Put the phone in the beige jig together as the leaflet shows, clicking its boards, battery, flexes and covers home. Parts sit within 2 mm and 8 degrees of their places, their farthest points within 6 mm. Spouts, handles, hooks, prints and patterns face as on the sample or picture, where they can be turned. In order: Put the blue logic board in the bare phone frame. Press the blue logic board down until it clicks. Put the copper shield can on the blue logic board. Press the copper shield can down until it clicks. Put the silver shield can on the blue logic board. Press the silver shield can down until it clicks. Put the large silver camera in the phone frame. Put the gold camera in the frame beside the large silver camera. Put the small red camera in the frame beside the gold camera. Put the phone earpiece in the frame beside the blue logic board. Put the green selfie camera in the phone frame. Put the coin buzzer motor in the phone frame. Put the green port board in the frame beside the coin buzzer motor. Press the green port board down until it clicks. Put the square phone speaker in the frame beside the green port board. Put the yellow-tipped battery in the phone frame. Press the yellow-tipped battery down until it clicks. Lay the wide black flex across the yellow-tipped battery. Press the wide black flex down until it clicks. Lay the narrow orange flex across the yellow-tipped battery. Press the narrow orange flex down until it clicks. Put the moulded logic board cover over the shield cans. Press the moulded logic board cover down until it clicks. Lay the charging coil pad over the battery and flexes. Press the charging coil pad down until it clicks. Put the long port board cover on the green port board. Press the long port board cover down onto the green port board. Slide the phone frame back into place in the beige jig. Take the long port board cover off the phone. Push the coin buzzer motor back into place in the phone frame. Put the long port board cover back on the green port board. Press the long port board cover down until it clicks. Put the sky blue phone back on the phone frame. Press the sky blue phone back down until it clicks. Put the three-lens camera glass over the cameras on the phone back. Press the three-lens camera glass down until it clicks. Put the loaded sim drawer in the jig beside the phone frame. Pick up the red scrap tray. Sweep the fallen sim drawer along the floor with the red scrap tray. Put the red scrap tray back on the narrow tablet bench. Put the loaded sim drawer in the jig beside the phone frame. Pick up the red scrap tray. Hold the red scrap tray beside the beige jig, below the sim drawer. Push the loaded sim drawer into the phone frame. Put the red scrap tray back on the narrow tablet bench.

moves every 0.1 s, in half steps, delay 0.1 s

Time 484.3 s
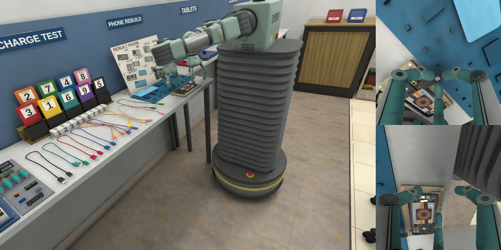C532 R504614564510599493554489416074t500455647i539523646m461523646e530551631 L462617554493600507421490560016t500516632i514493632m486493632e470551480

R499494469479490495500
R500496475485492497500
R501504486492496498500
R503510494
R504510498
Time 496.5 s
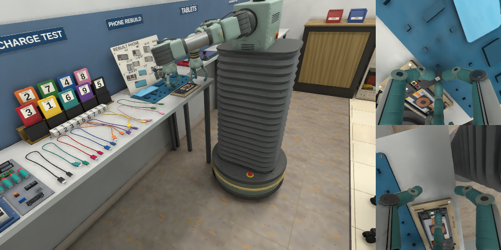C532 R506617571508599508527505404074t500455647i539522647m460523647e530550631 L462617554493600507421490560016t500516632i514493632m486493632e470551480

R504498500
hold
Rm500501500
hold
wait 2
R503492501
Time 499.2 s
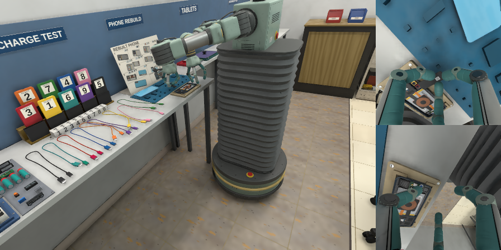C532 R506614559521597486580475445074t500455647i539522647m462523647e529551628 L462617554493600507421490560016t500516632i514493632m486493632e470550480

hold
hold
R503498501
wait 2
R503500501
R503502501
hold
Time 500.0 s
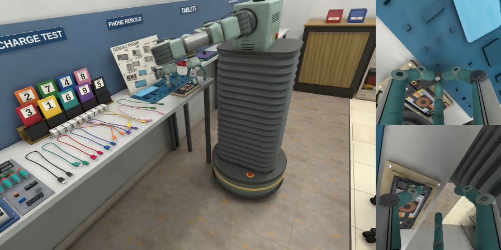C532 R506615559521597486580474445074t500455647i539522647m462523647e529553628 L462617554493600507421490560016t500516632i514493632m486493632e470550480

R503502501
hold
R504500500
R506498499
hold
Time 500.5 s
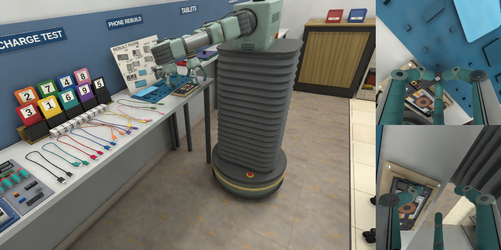C532 R506616559521597486580474445074t500455647i539522647m462523647e530553628 L462617554493600507421490560016t500516632i514493632m486493632e470550480

R506498499
R506498499
hold
R506498499
hold
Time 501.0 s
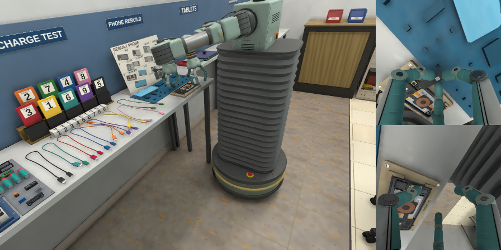C532 R506616559521597486580474445075t500454647i539522647m462523647e530553628 L462617554493600507421490560016t500516632i514493632m486493632e470550480

hold
Rt500503500
Rt500503499
hold
hold
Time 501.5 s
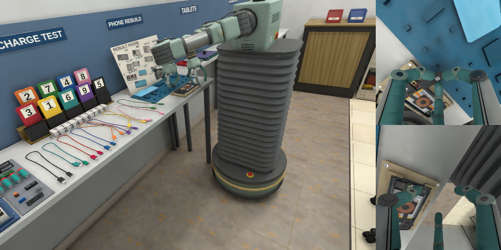C532 R507616559521597486580475445075t500453647i539522647m462523647e530553628 L462617554493600507421490560016t500516632i514493632m486493632e470550480

hold
R502496499t500501500
R501496497
hold
R504498498t500501501
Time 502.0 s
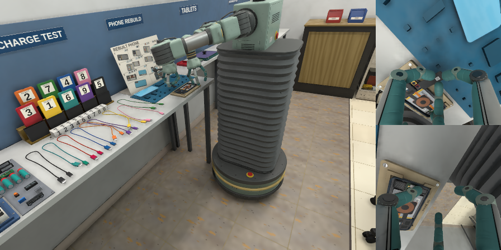C532 R507616558521597486580474445074t500455646i539522647m462523647e530553627 L462617554493600507421490560016t500516632i514493632m486493632e470550480

hold
hold
R504498500
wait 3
Rt500498500i503502500m496501500
R504498500t500498499
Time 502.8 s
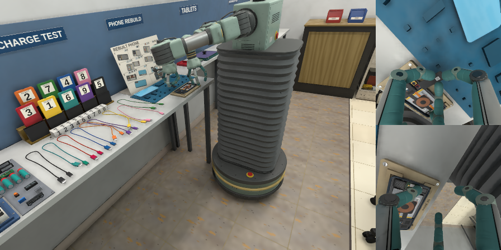C532 R507616558521597486580474445074t500454647i539522647m461523647e529553627 L462617554493600507421490560016t500516632i514493632m486493632e470550480

Rt500497499m497501500
hold
Rt500498500
R503496501
R503494501
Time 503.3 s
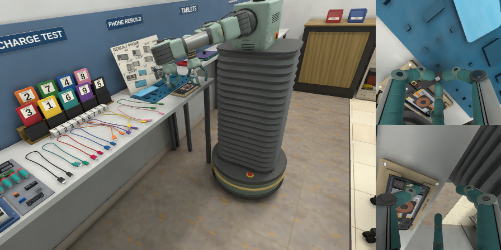C532 R507616558521597486580474445080t500452646i541524647m458524647e529553627 L462617554493600507421490560016t500516632i514493632m486493632e470550480

R503492501
R502488499
R502486499
R502486499t500501500
hold
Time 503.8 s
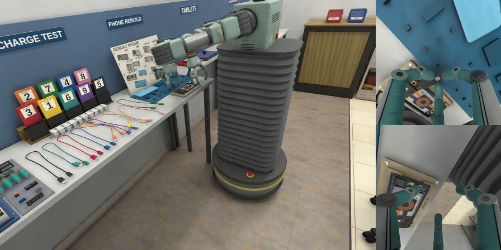C532 R507614558521597486580474445081t500451646i541524647m458524647e529552627 L462617554493600507421490560016t500516632i514493632m486493632e470550480

hold
hold
R504498503503506501500t500503500i498498500m503499500
R504498507505512502500t500513498i484491497m516491497
R504498511508520502500t500503500i498499500m502499500
R501498515509524504500
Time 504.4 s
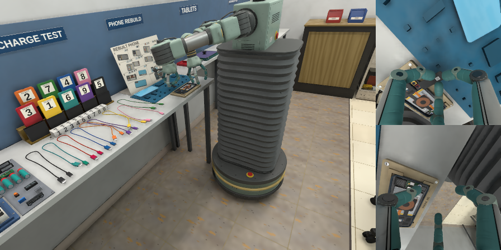C532 R507614558521597486578475442071t500456646i538522647m462522646e529552628 L462617554493600507421490560016t500516632i514493632m486493632e470550480

R501500515512528505500
R502500517515532506500
R502500517516536505500
R502498520516538505500
R502500520516538505500
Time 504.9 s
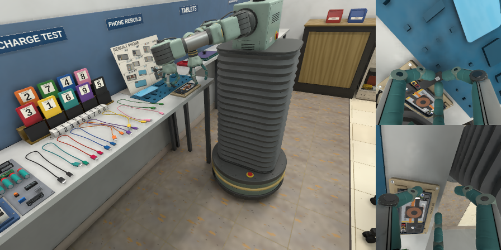C532 R507614562515598491565483426074t500456646i539523647m461522647e530551629 L462617554493600507421490560016t500516632i514493632m486493632e470550480

R502500520515536506500
R502500517515536506500
R502500517515534506500
R501500515514532504500
R501500515514528504500
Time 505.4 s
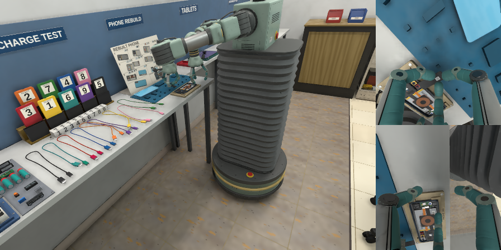C532 R506615566510600500540496408074t500456646i539523647m461522647e530551630 L462617554493600507421490560016t500516632i514493632m486493632e470550480

R502498512511524503500
R503500510508518502500
R503504505
R504510503
R503508501
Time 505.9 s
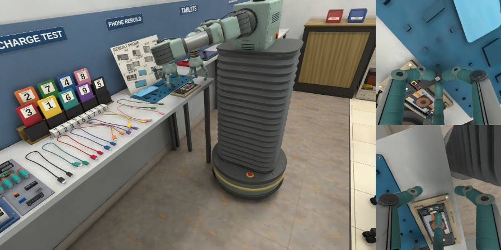C532 R506616569508599507520505402074t500456646i539523647m461522647e530550629 L462617554493600507421490560016t500516632i514493632m486493632e470550480

hold
hold
hold
R503500501500504500500
R503500501500508500500
R504502503
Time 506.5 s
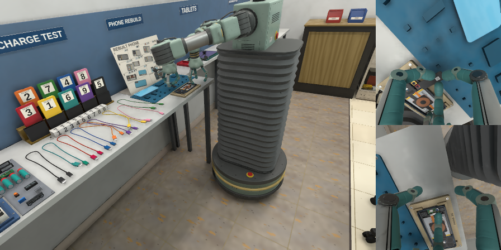C532 R506617569508599507520505402074t500456646i539523647m461522647e530551629 L462617554493600507421490560016t500516632i514493632m486493632e470550480

R504502503
hold
hold
R504498503
hold
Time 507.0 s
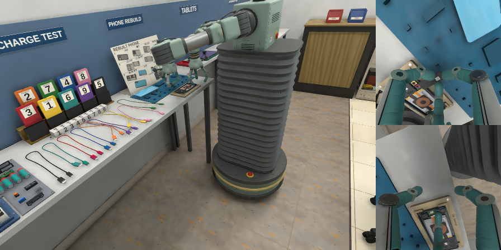C532 R506618570508599507517505402074t500456646i539523647m461522647e530552630 L462617554493600507421490560016t500516632i514493632m486493632e470550480

R505498504
hold
hold
hold
Rm501500500
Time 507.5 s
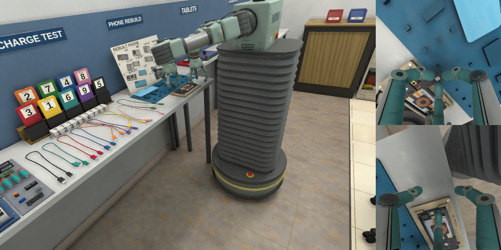C532 R506618570508599507517505402074t500455646i539523647m461523647e530552630 L462617554493600507421490560016t500516632i514493632m486493632e470550480

hold
hold
R505498502
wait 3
Rm502499500
hold
hold
R504496503
Rm502499499
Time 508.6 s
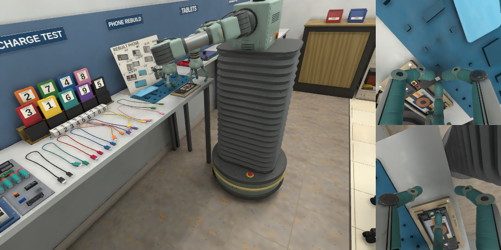C532 R507618570508599507517505402075t500455646i539523647m460523647e530552630 L462617554493600507421490560016t500516632i514493632m486493632e470550480

Rm503498499
R503494501
hold
Rm504498500
hold
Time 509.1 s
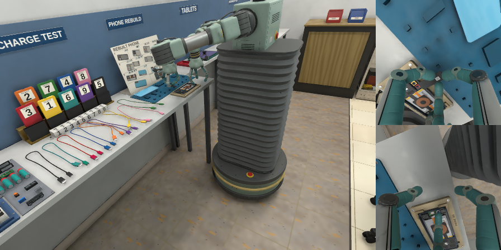C532 R507617570508599507517505402075t500455646i539523647m460523646e530552630 L462617554493600507421490560016t500516632i514493632m486493632e470550480

Rm504498500
hold
hold
R504498503500494500500m505498500
R502496504500488500500
R500496504501484502500m505497500
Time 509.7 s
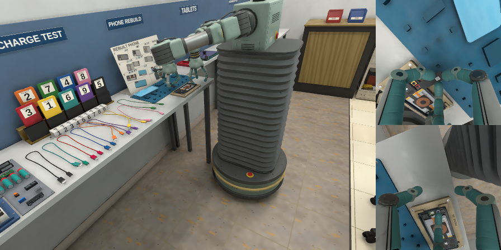C532 R507617570508599507518505402075t500455646i539523647m460523647e530552630 L462617554493600507421490560016t500516632i514493632m486493632e470550480

R498498505501482502500
R498498505500480500500m505497499
R498498505500478500500
R498498505500478500500m505497499
R500498504500478500500
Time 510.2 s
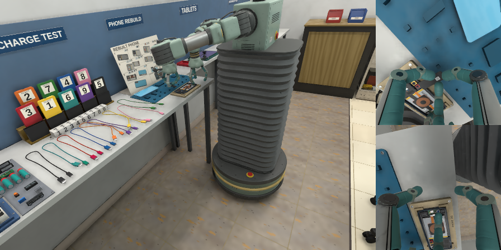C532 R506617571507599508532505406074t500455646i539523647m461523647e530549631 L462617554493600507421490560016t500516632i514493632m486493632e470550480

R500498504500480500500
R500498504502484499500
R502498504502490499500
hold
hold
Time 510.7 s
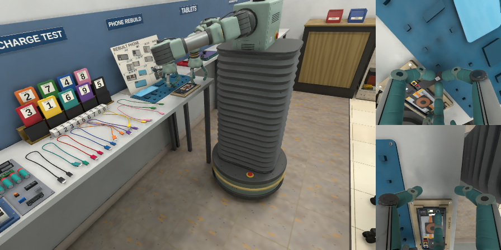C532 R505617572505599509546505411074t500455646i539523647m461522647e529547630 L462617554493600507421490560016t500516632i514493632m486493632e470550480

hold
R502498504500494500500
R500498504500488500500
R500498504500482500500
R497498504500480500500
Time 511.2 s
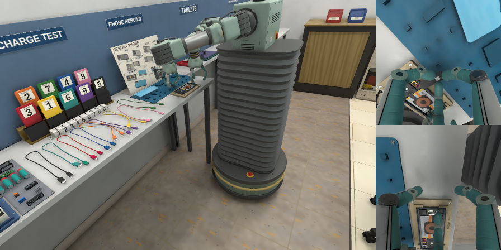C532 R504617572505599509549505413074t500455646i539523647m460522647e529547631 L462617554493600507421490560016t500516632i514493632m486493632e470550480

R497498504500478500500m506498499
R497500504500476500500
R499500503500482500500
R501502502502488499500m506498500
hold
